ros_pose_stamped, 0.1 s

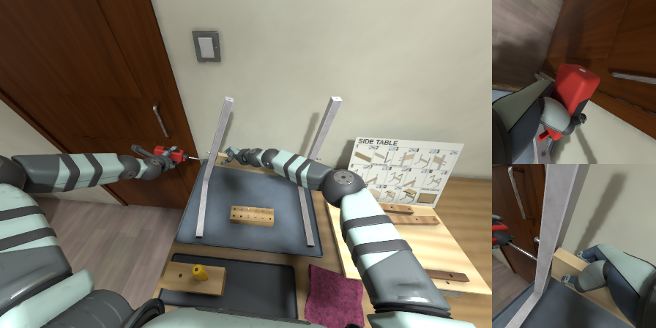R 627 161 164, -11 72 -68, 99 17 3, 10, tips 12 27 105, 19 49 105, 5 50 105, -10 52 102. L 625 367 210, 98 -18 0, -6 -33 94, 13, tips 11 -24 101, 20 -51 105, 3 -48 103, -11 -55 99. Base. Head 6 48. Camera 133 10 701, 67 6 -74, 10 -100 0
right_pose: {position: {x: 0.6269, y: 0.1611, z: 0.1636}, orientation: {x: -0.588, y: -0.704, z: -0.266, w: 0.297}}
right_gripper: {position: 0.0098}
right_thumb: {thumb_x: 0.0120, thumb_y: 0.0271, thumb_z: 0.1046}
right_index: {index_x: 0.0190, index_y: 0.0485, index_z: 0.1046}
right_middle: {middle_x: 0.0047, middle_y: 0.0504, middle_z: 0.1049}
right_ring: {ring_x: -0.0100, ring_y: 0.0515, ring_z: 0.1023}
left_pose: {position: {x: 0.6247, y: 0.3671, z: 0.2098}, orientation: {x: 0.611, y: 0.353, z: 0.542, w: 0.457}}
left_gripper: {position: 0.0134}
left_thumb: {thumb_x: 0.0113, thumb_y: -0.0237, thumb_z: 0.1013}
left_index: {index_x: 0.0196, index_y: -0.0512, index_z: 0.1045}
left_middle: {middle_x: 0.0031, middle_y: -0.0482, middle_z: 0.1026}
left_ring: {ring_x: -0.0107, ring_y: -0.0546, ring_z: 0.0992}
base: {forward: 0.0000, left: 0.0000, turn_left: 0.000}
head: {pan: 0.097, tilt: 0.835}

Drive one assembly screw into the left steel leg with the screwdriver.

right_pose: {position: {x: 0.6243, y: 0.1674, z: 0.1642}, orientation: {x: -0.586, y: -0.702, z: -0.256, w: 0.311}}
right_gripper: {position: 0.0000}
right_thumb: {thumb_x: 0.0248, thumb_y: 0.0753, thumb_z: 0.0686}
right_index: {index_x: 0.0154, index_y: 0.0218, index_z: 0.0896}
right_middle: {middle_x: 0.0042, middle_y: 0.0341, middle_z: 0.0969}
right_ring: {ring_x: -0.0097, ring_y: 0.0456, ring_z: 0.1003}
left_pose: {position: {x: 0.6259, y: 0.3605, z: 0.2087}, orientation: {x: 0.614, y: 0.344, z: 0.543, w: 0.459}}
left_gripper: {position: 0.0000}
left_thumb: {thumb_x: 0.0113, thumb_y: -0.0624, thumb_z: 0.0825}
left_index: {index_x: 0.0146, index_y: -0.0221, index_z: 0.0909}
left_middle: {middle_x: 0.0034, middle_y: -0.0453, middle_z: 0.1016}
left_ring: {ring_x: -0.0101, ring_y: -0.0474, ring_z: 0.0968}
base: {forward: -0.0002, left: -0.0001, turn_left: 0.000}
